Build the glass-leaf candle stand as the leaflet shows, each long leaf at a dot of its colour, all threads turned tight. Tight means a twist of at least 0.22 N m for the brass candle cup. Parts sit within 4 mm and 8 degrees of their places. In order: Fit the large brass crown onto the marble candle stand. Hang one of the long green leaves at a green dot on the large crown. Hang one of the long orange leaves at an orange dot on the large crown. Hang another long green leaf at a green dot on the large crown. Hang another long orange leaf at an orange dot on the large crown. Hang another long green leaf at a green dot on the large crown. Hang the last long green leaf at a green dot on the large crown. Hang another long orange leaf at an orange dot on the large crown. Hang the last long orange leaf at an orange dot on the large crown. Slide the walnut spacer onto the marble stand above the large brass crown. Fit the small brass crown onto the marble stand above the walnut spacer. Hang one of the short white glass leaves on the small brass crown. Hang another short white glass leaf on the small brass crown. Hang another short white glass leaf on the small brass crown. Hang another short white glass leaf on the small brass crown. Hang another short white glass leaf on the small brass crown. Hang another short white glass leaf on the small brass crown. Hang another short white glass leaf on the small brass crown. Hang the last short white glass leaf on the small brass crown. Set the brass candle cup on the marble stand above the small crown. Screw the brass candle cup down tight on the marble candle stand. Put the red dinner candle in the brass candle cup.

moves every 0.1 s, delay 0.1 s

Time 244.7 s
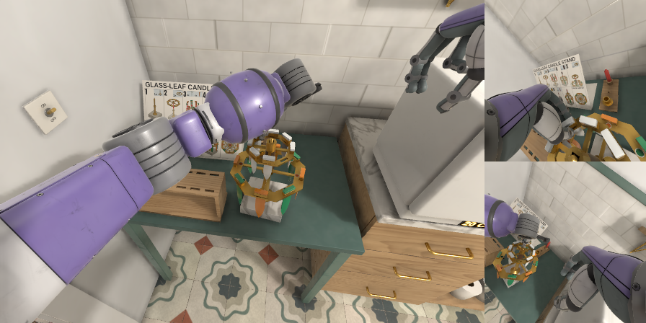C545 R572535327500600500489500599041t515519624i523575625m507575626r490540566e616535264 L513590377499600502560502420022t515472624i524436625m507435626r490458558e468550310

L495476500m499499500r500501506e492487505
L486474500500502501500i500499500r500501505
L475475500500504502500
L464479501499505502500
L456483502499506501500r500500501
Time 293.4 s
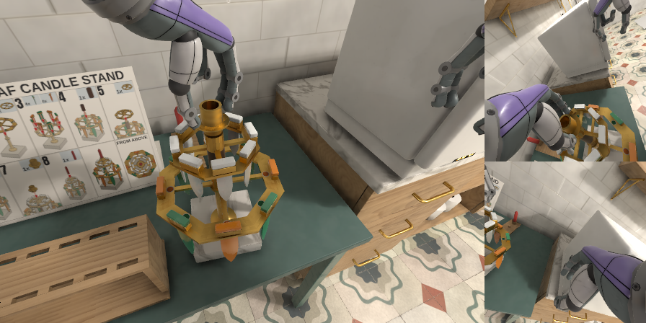C545 R569531310500600500489500599041t515519624i523575625m507575626r490540566e615537258 L491534315500600499456499410040t515481624i524426625m506426625r490460566e408498288

L501500500500452500500e539472513
L500500500500454501500
L500500499500462501500
L500500499500472501500
L500500500500485501500e515491502
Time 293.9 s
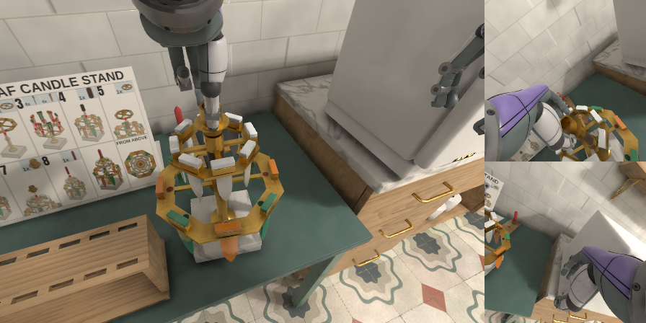C545 R569531310500600500489500599041t515519624i523575625m507575626r490540566e615537258 L491534315500600500534500406040t515481624i524426625m506426625r490460566e425487293

hold
hold
hold
L501501500499501500500t500497500i500502500m500503500
L501501499t500495500i500504500m500505500
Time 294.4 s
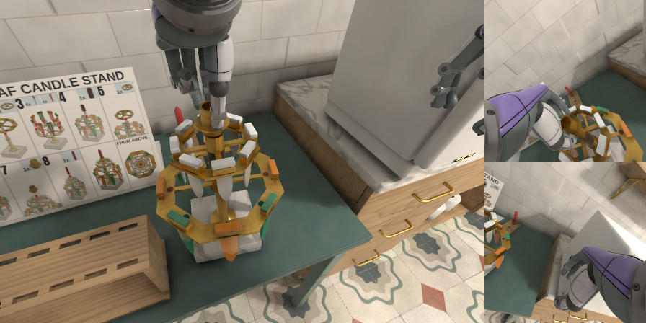C545 R569531310500600500489500599041t515519624i523575625m507575626r490540566e615537258 L492534315500600500541500409039t515481624i524426625m506427625r490460566e427486293

L500500499499501499500t500495500m500505500
L500500500t500496500i500504500m500505500
L500500500500500500500t500496500i500504500m500504500
L500500500t500496500i500504500
Lt500499500i500499500
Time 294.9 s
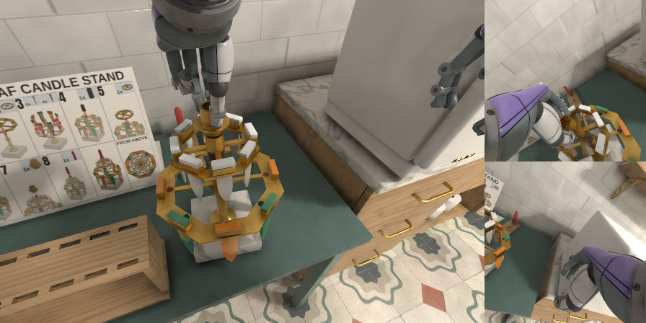C545 R569531310500600500489500599041t515519624i523575625m507575626r490540566e615537258 L492535315500600499540499408026t515474624i524433625m506433626r490460566e426486293

L500500500500502500500t501493498i500502499m500504498r500500499
L500500500500510500500t502485496i499506498m500508497r500500497
L500500500500520500500t501487497m500507498
L500500500500533500500i499506499m500508498r500500497
L500500500500543499500t500488497r500500497e461522489
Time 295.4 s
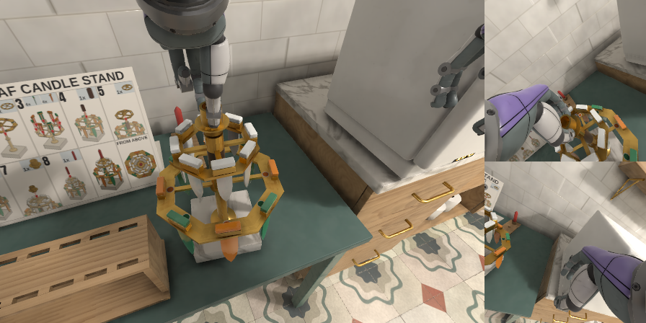C545 R569531310500600500489500599041t515519624i523575625m507575626r490540566e615537258 L492535315500600499512499401023t516472624i523434625m506435625r490460563e419490292

L500500500500547499500
L500500500500548500500t500487496m500508497r500500497
L500500500500548500500t500486496i499506499
L500500500499547499500t500485495i499507498m500509496r500499497e479524491
L500500500499547499500
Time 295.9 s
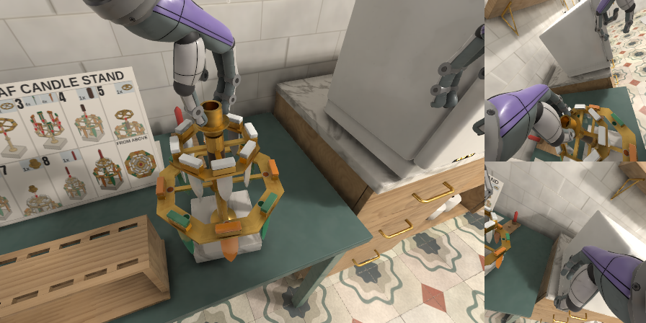C545 R569531310500600500489500599041t515519624i523575625m507575626r490540566e615537258 L492534315500600499424499435022t516472624i523434625m506435625r490459558e402504286

L500500499500548500500t500486496m500508497
L500500499501548500500t500485496r500499499e504514508
L500500499500547499500t500483495i500507498m499510496
L500500499500548500500r499499499
L500500499500548500500r499499499
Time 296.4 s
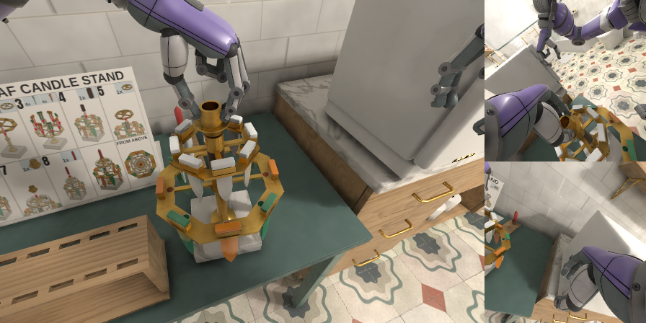C545 R569531310500600500489500599041t515519624i523575625m507575626r490540566e615537258 L492534315500600499401500511022t515471624i524435625m505435625r490458556e406513292

L501500499500547500500m500509496e530505521
L501500499500546500500
L501500499500539500500
L500500499500528500500t500488497i499504499m501506498
L500500499500516501500t500496499i500501500m500502500
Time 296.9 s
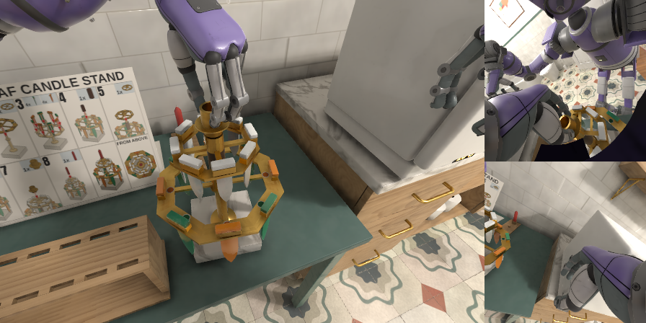C545 R569531310500600500489500599041t515519624i523575625m507575626r490540566e615537258 L492535315502600499435502576022t515472624i524435624m506435625r489457556e421516302

Lt500501500i500499500m500499500
L500500499501501501500i500498500m499499500
L500500499501498501500t500501500i500498500m500498500
L500500500500490501500t500501500i500497500m500497500e490496496
L500500500500480501500t500505500i500494500m500493500r500501502
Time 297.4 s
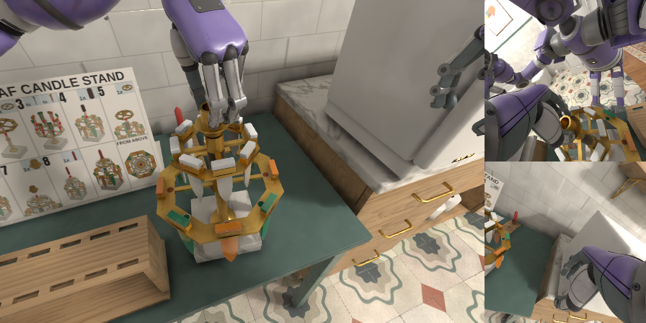C545 R569531310500600500489500599041t515519624i523575625m507575626r490540566e615537258 L492535315500600499433501575028t515475624i524432625m505433625r489457556e421515301

L499500500501467501500t500506500m500493500r500501505
L499500500501457500500i500496501m501495500r501503506
L499500500500454500500t500502500r501502506e466493477
L500500500500452500500r500501505
L500500500500451499500i500499500
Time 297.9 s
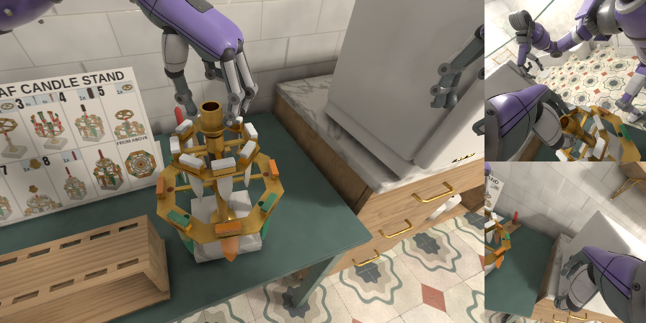C545 R569531310500600500489500599041t515519624i523575625m507575626r490540566e615537258 L492535315499600499400499508040t515481624i524426626m506426625r490460564e406512292

L500500500500451499500r500500502
L500499500501453500500e490483486
L500499500501453500500
L500499499500453500500
L501500500500453500500
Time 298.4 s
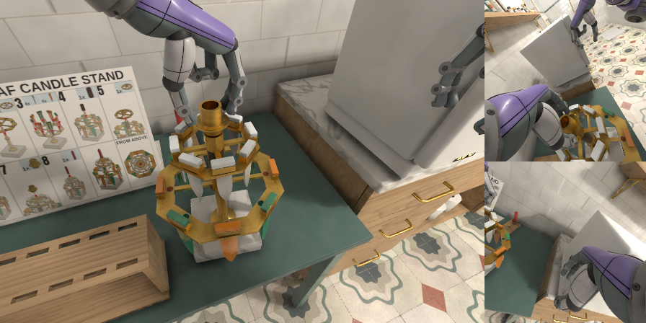C545 R569531310500600500489500599041t515519624i523575625m507575626r490540566e615537258 L491534315500600499432499426040t515481624i524425625m506426625r490460566e402503286

L501500500500453500500
L501500500500452500500
L501500500500451501500
L501500500500453501500
L500500500500462501500e535479508
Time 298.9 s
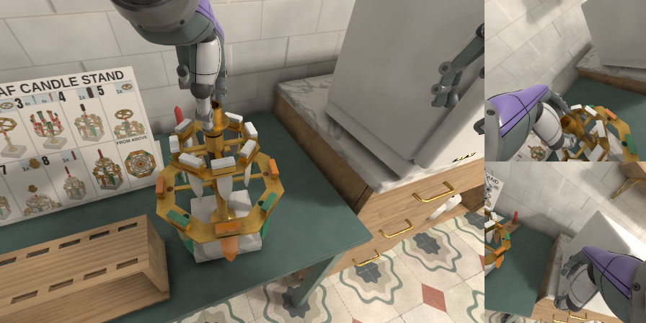C545 R569531310500600500489500599041t515519624i523575625m507575626r490540566e615537258 L492534315501600499513499401041t515481624i524425625m506426625r490460566e419491292

L500500500500472501500
L500500499500485501500
hold
hold
L500500500
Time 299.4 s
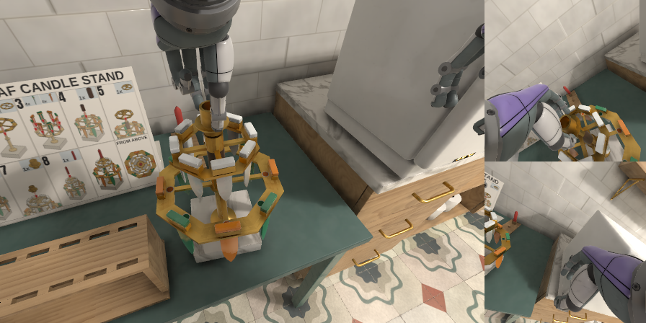C545 R569531310500600500489500599041t515519624i523575625m507575626r490540566e615537258 L492534315500600499539499408041t515481624i524425625m506426625r490460566e426487294

Lt500497500i500503500m500503500
L500500500t500495500i500505500m500505500
L499500501500501500500i500505500m500505500
Lt500496500i500505500m500505500
Lt500497500i500505500m500504500
Lt500497500m500503500
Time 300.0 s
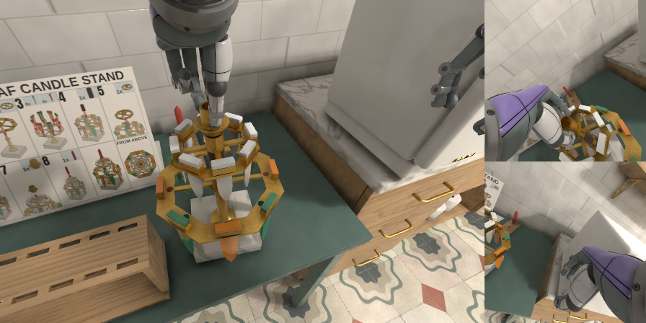C545 R569531310500600500489500599041t515519624i523575625m507575626r490540566e615537258 L491534315500600499538499408028t515475624i524433626m506433625r490460566e426487294

Lt500499500i499501500m500501500
Lt501492498i499504498m500503498r500500499
L500500500500502500500t502484496i499508498m500507497r500500497
L500500500500510500500t502480494i499510497m500509497
L500499500500520500500r500500497
L500500500500533500500t501480494i498511497m500509497r500500497
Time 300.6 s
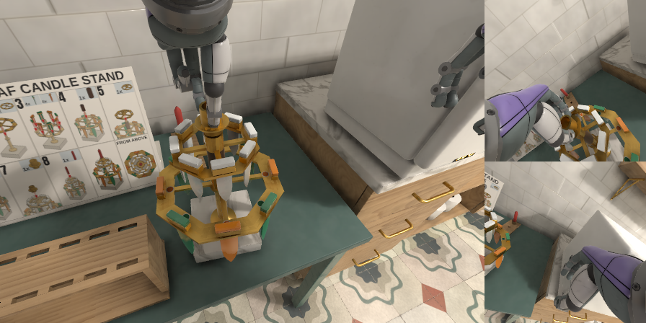C545 R569531310500600500489500599041t515519624i523575625m507575626r490540566e615537258 L491534315500600499523499403023t516472624i524435625m506436625r490460562e422489293

L500500500500543499500e461521488
L500500500500546499500t501481494r500500497
L500500499500547500500t501482495i499510497m499508497
L500500499500548500500t501484496m499507498r500499497
L500500499499547500500t500485496i499509498e479522491
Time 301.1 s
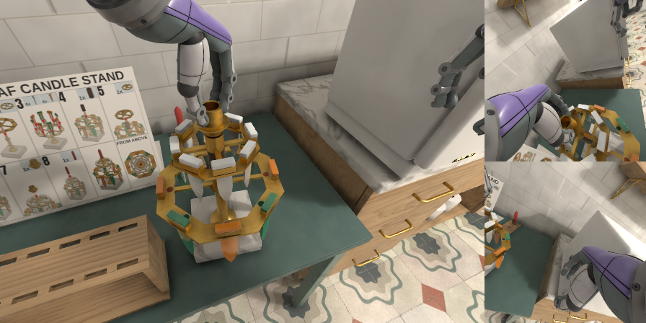C545 R569531310500600500489500599041t515519624i523575625m507575626r490540566e615537258 L492534315499600500442500419022t515472624i524435625m506436625r490460558e404503287

L500500500499548500500t500487497i499508498m500506498
L500500500500547500500t500489497i499507498m500505498r500499499
L500500499500549499500t499492498i499506499m500504499
L499500499499548500500t499494499i499505499m500503499r500498499
L499500499499548500500e520508518
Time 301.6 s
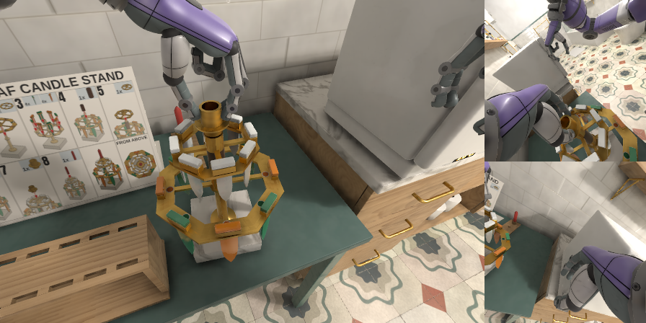C545 R569531310500600500489500599041t515519624i523575625m507575626r490540566e615537258 L492534315500600500400500495023t515472624i524434626m506435625r490458556e404512290

L500500500500548500500t500496499i500504499m501503499r500499500
L500500500500547500500t500497499m501502499r500500502
L500500499500546500500t500498499i500503499r500501503
L499500499500538500500e529500516
L499500500500527500500t500496499
